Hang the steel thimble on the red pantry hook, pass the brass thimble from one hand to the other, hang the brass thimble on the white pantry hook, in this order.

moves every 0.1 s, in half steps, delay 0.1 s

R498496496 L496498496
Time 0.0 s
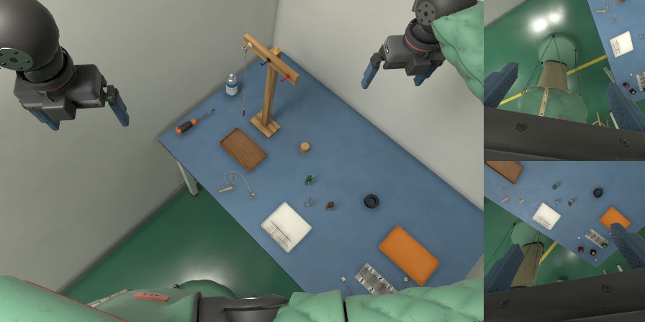C567 R583658363500600500600500507110e633621248 L432632322500600500600500507110e309573291

R498500496 L496500496
R496508496e495502510 L498508496e507512510
R496518496e495512510 L498518496e509524511
R498528496e496522508 L498530498e507536510
R498534496e496530508 L496538498e507542510
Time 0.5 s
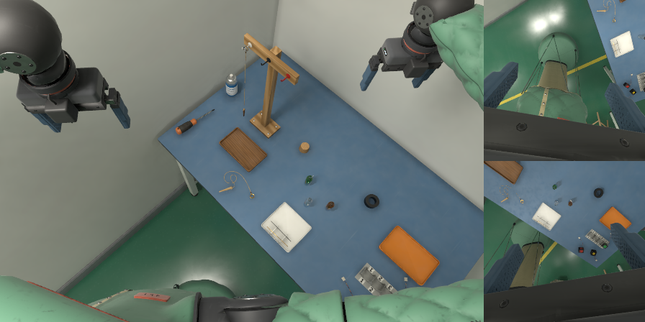C567 R583661363500600500600500507110e632625248 L432635322500600500600500507110e309577292

R498544496e497538510 L496546496e507548512
R496552496e499544510 L496554496e507550516
R496550496e497540510 L498550496e507548514
R498540496e496534508 L498542498e507546510
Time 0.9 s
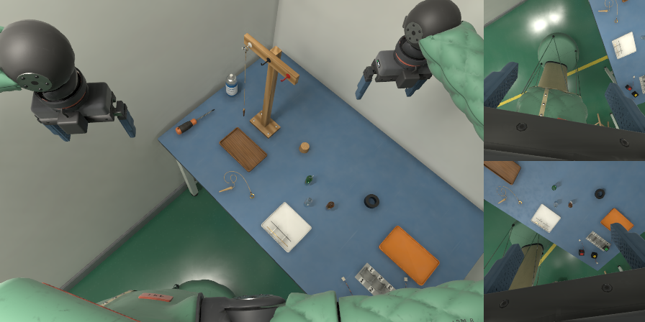C567 R582672363500600500600500507110e633635248 L432646322500600500600500507110e309587292

R498540496e496536508 L496540496e507546510
R498538494e496536508 L496540496e507546510
R498538496e496534508 L496540496e507546510
R498540496e495534510 L498542498e507546510
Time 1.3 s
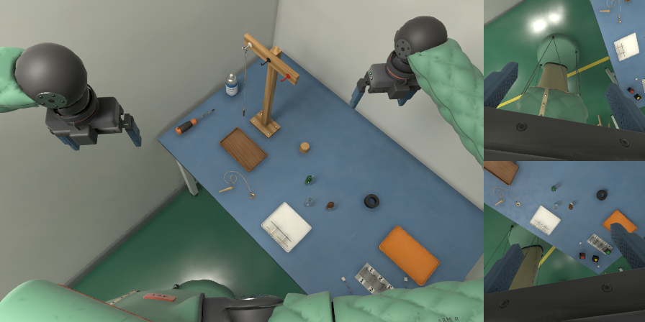C567 R583681363500600500600500507110e633644248 L432655322500600500600500507110e309596292

R496542496e495536510 L498542498e507546512
R498542496e498536508 L498544498e507546512
R498540496e496534508 L496540496e507544510
R498538496e496534508 L496538496e506544508
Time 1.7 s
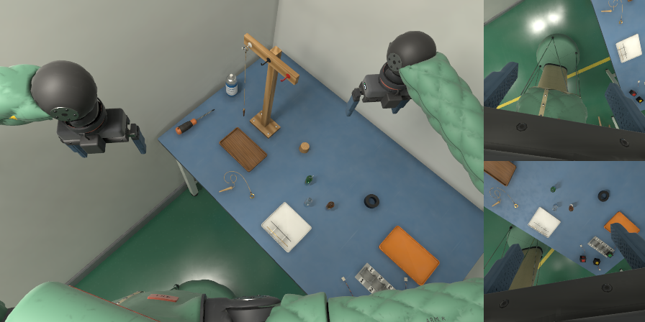C567 R583691363500600500600500507110e633654248 L432664322500600500600500507110e309605292

R496538496e495534510 L496540496e508546508
R498540496e495536510 L498542496e507548510
R498542496e496538508 L498542496e507548512
R498542496e498538508 L498542498e507546510
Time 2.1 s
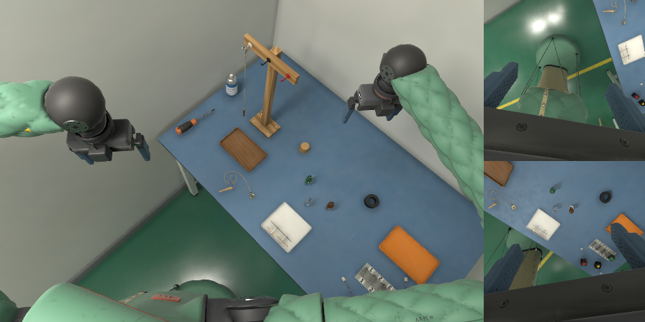C567 R583700363500600500600500507110e633663248 L432673322500600500600500507110e309615292

R498540496e498536508 L498542498e507546510
R498538498e496534508 L496540498e505544510
R498538496e496534508 L496540496e505544510
R496534496e496532508 L496536496e508542508
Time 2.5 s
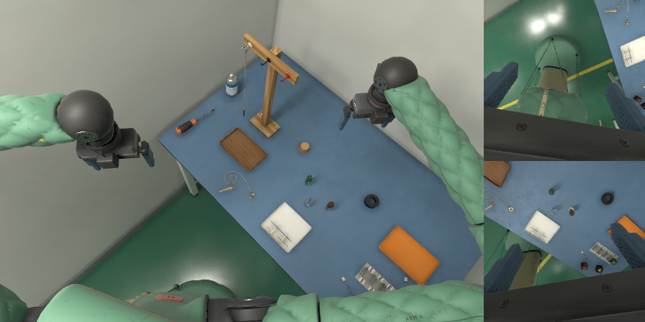C567 R583709363500600500600500507110e633672248 L432683322500600500600500507110e309624292

R496522496e494524508 L498524496e508538504
R498514496 L498514496e508526506
hold
hold
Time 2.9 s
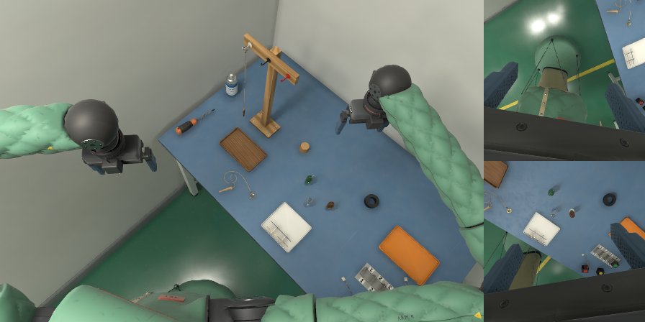C567 R583714363500600500600500507110e632677248 L432687322500600500600500507110e309629292

hold
hold
hold
R490496503502504496460
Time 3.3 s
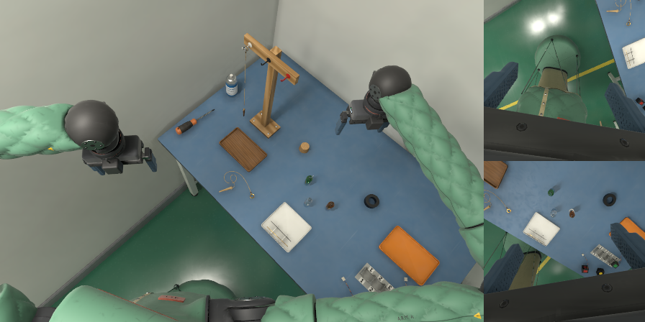C567 R583714363500600500600500507110e632677248 L432688322500600500600500507110e309629292

R479494513506508494460
R460490526511514491460
R444488539515520487460
R431486550517522487460
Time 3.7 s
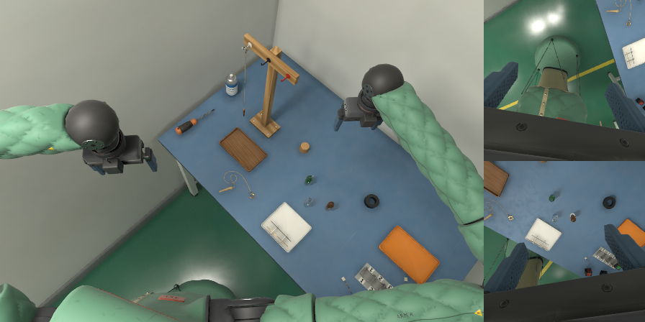C567 R577713367505600505600495500074e627665252 L433688322500600500600500507110e309629292

R423486558517522487469
R420486560519522487500
R420486562519522487500
R418484561521522489500
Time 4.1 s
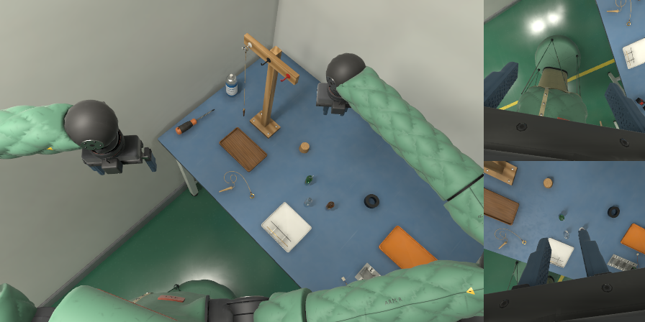C567 R562711380517597515597486482036e613644264 L432688322500600500600500507110e309629292

R418484561523522489500
R418486559523522491500 L498498496
R416486561523520491500e423458586
R418486561523520491500e448498595
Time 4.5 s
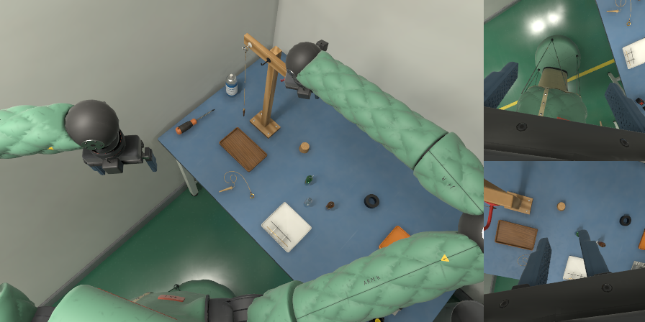C567 R545709393528593525592482464036e596630278 L432688322500600500600500507110e310629292

R420488562523520491500e464526606
R422490562522520493500e468538608
R422490562524518493500e464542608
R420490560526518494500e460546608
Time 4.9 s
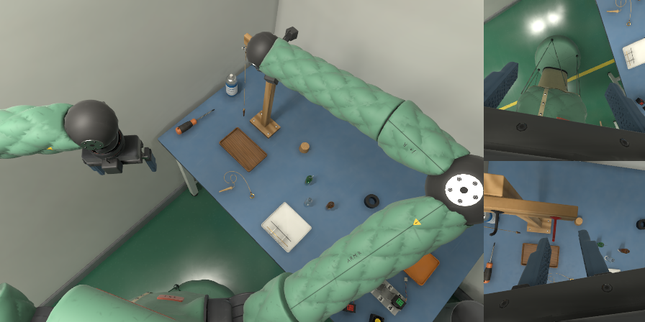C567 R528707407538586534584483448036e590636298 L432688322500600500600500507110e310628292

R417490557526518494500e453552612
R414492559526518494500e438540607
R416496561526518494500e426530598
R423498558526516494500e425526588
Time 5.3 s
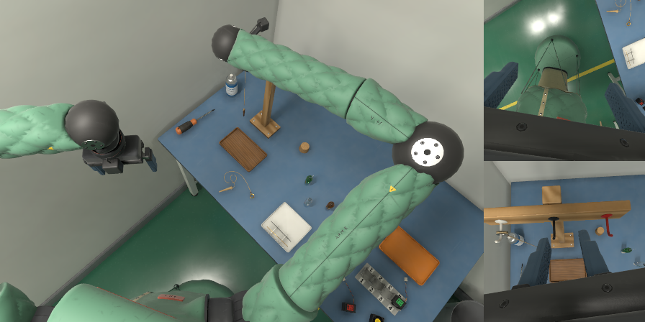C567 R512706420547577543575490435036e579643318 L432688322500600500600500507110e310628292

R433502548524514493500e426518574
R446506539520512495500e433512558
R456508530516508499500e451526553
R473508516e475538543
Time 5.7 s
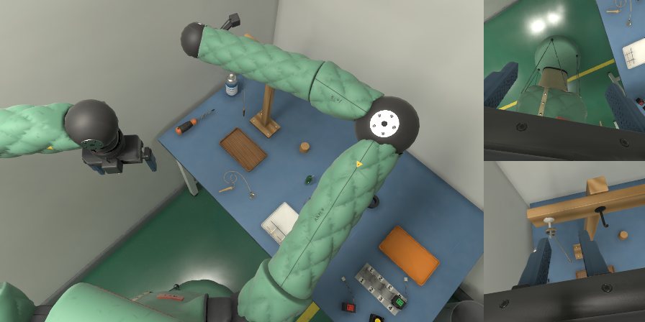C567 R498707431555568549568498427036e567646329 L432688322500600500600500507110e310628292

R485508509e486536535
Re489522523
R500500500
hold
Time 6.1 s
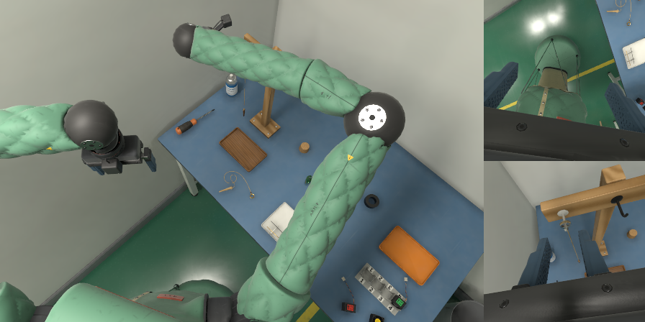C567 R496709433555567550568500426036e567650332 L432688322500600500600500507110e310628292

hold
R498496496
hold
R498496496
R498494494
hold
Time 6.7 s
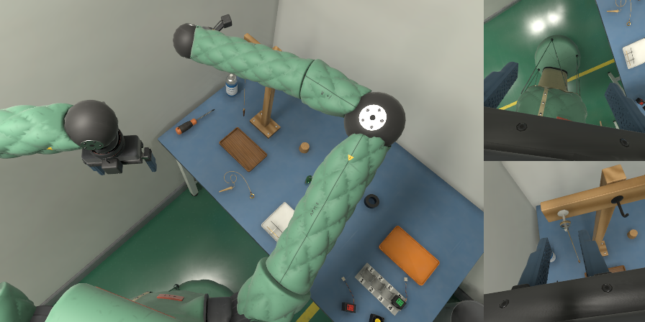C567 R495709433555567550568500426036e567650332 L432688322500600500600500507110e310628292

R498494496
hold
hold
R504502502
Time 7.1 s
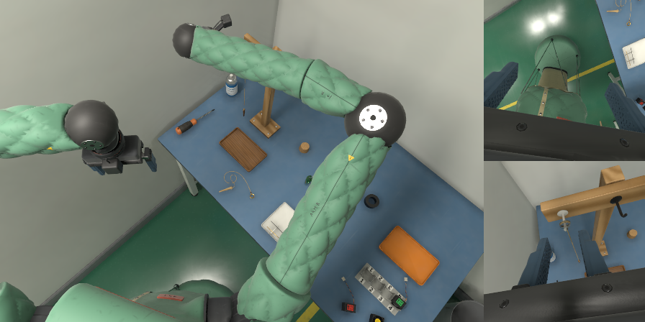C567 R495709433555567550568500426036e567650331 L432688322500600500600500507110e310628292

R512510507500500498500
R523520515
R531526524
R533528524
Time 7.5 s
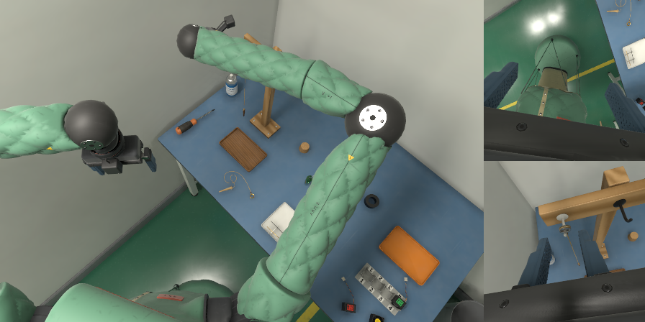C567 R499713436555567550568499426036e568652332 L432688322500600500600500507110e310628292

R527526522
R517518513
R510510507
hold
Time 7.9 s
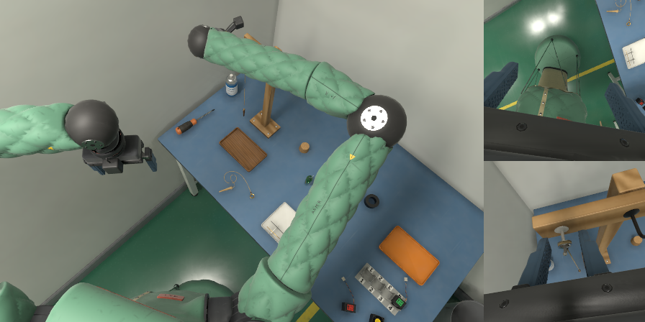C567 R504718440555567550568499426036e570654333 L432688322500600500600500507110e310628292

hold
R498496496502500500464
hold
hold
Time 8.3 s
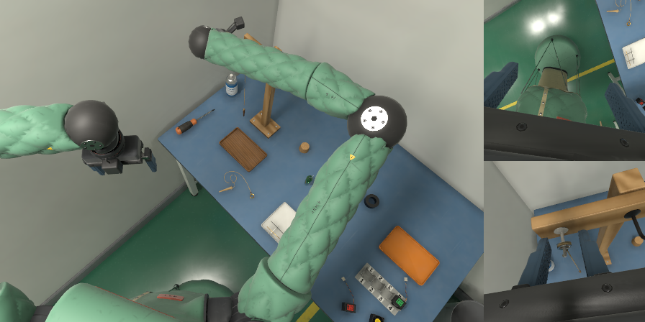C567 R504718440555566551568500426023e570654333 L432688322500600500600500507110e310628292

R498496498
hold
hold
hold
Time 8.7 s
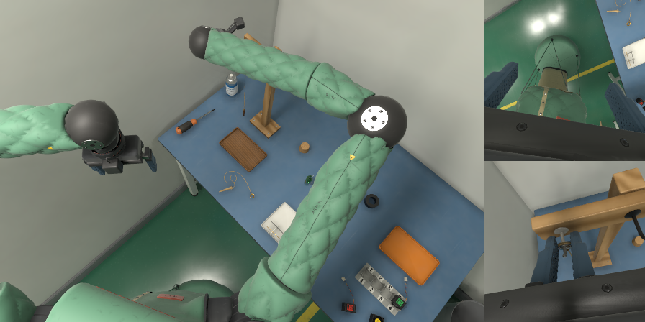C567 R504718440555566551568500426017e570654333 L432688322500600500600500507110e310628292

hold
hold
R498492498498498500500e495514512
R498490498498496502500
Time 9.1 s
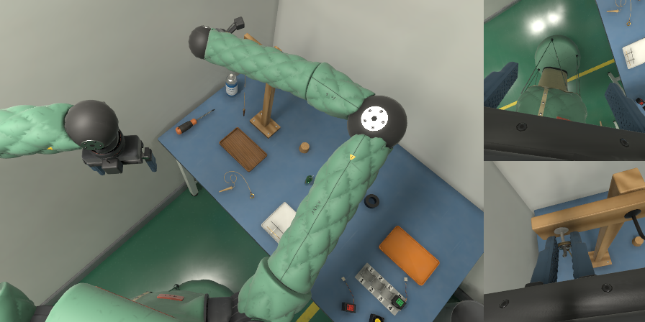C567 R504718440555566551568500426017e570654333 L432688322500600500600500507110e310628292

R498492496494496508500
R496494494487498513500
R496496494483500519500
R494498494481500521500
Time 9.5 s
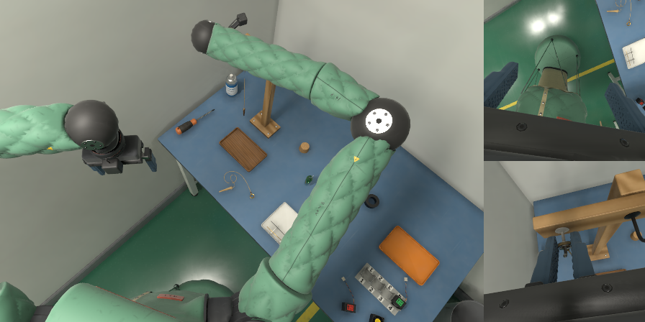C567 R504717440548575546569500428017e573657332 L432688322500600500600500507110e310628292

R494500494481500519500
R494500494481500519500
R494498494481500521500
R496496494481500521500
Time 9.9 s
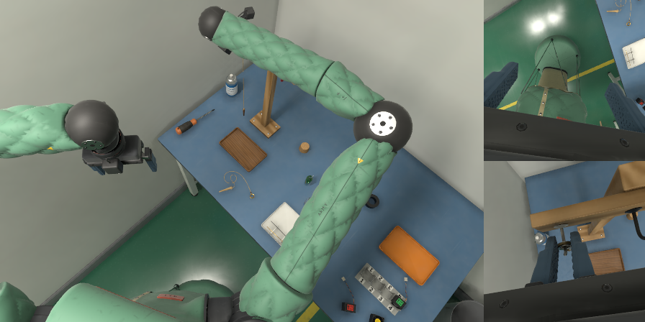C567 R503717439538585536569500428017e574659333 L432688322500600500600500507110e310628292

R494496494481500519500
R494496494481500519500
R494496494481500519500
R494494494481500521500e497532520
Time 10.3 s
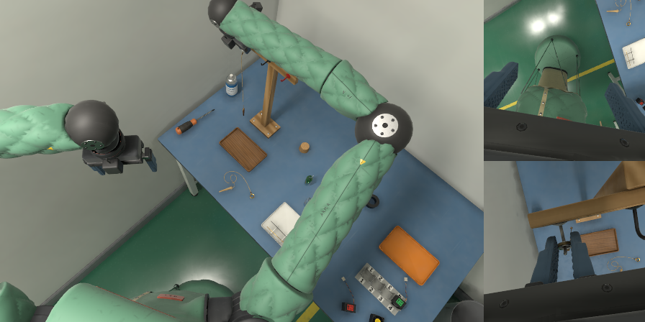C567 R502717438523595522569500428017e576663333 L432688322500600500600500507110e310628292

R494496494481500521500
R496496494481500519500e487514515
R496494494481500519500e481498511
R494492494481500519500
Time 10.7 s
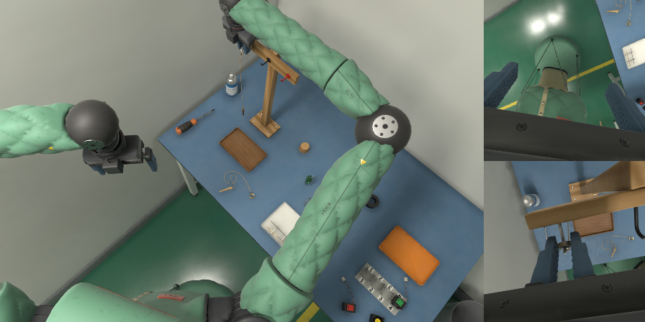C567 R502717438511599510569499428017e577665334 L432688322500600500600500507110e310628292

R494492494481500519500
R494494494483500519500
R496494496483502519500e483510517
R496492496483500517500e477498515 L498498498
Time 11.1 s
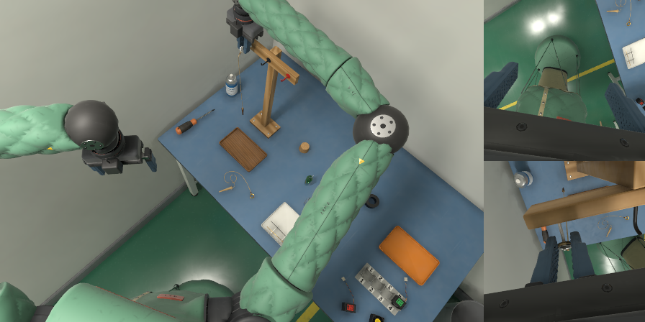C567 R501716437495600495569500428017e576667335 L432688322500600500600500507110e310628292

R494484494489500509500e477494513
R492478492
R489472487
R489470479
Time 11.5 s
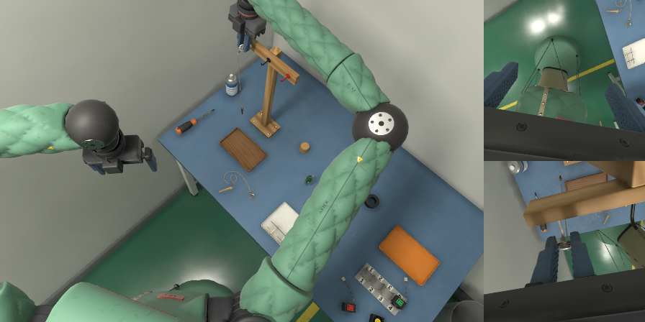C567 R500713436490599490569499428017e575664335 L432688322500600500600500507110e310628292

R498472464
R509478446500500502500
R526482435
R540486430e548510467
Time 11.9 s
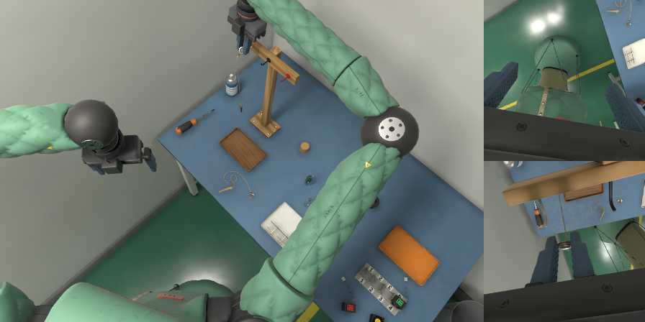C567 R502709427490599490569500428017e582661328 L432688322500600500600500507110e310628292

R550490429e550506461
R552494433498500500500e543490454
R554496437e541492454
R556496439498500500500
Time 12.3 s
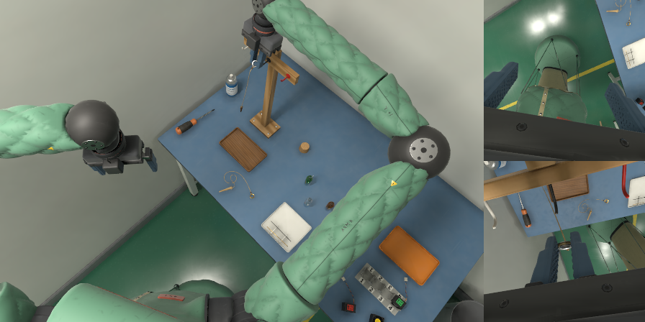C567 R513708412489599490569500428017e595660316 L432688322500600500600500507110e310628292

R557498449498500502500
R556500461
R552502475498500500500
R541502490498500500500
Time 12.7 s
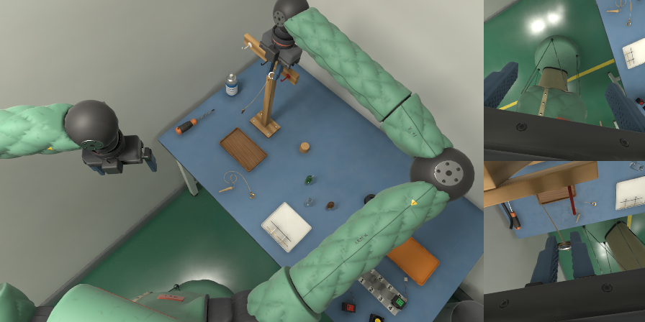C567 R525708404488599489569500428017e604664307 L432688322500600500600500507110e310629292

R526502500
R514500505
hold
R498496498
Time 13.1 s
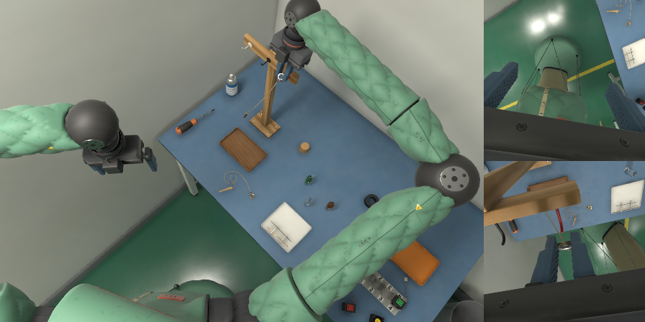C567 R529709405488599488569500428017e605665306 L432688322500600500600500507110e309629292

hold
hold
hold
hold
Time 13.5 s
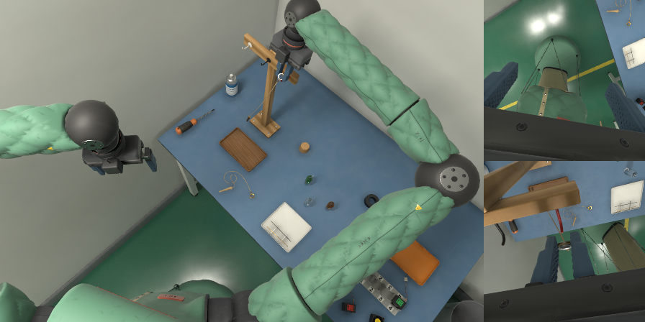C567 R530709405488599488569500428017e606665306 L432688322500600500600500507110e310629292

hold
hold
hold
hold
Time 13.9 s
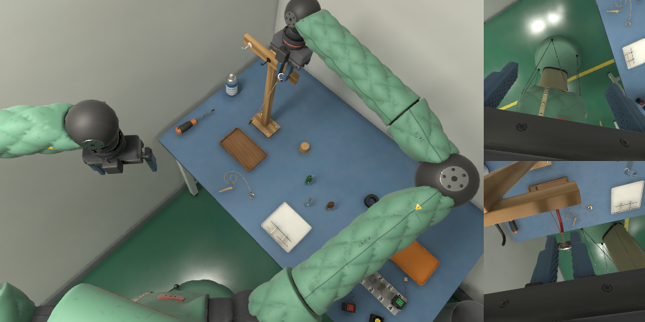C567 R529709405488599488569500428017e605665306 L432688322500600500600500507110e310629292

hold
hold
hold
hold
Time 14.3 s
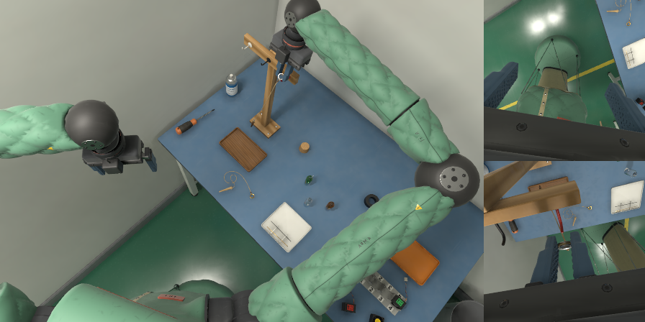C567 R529709405488599488569500428017e605665306 L432688322500600500600500507110e310629292

hold
hold
hold
hold
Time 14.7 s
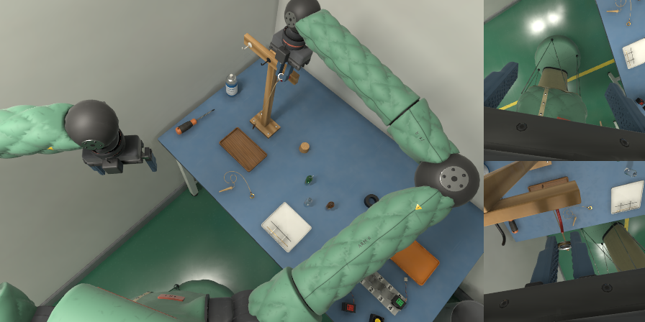C567 R529709405488599488569500428017e605665306 L432688322500600500600500507110e310629292

hold
hold
hold
hold
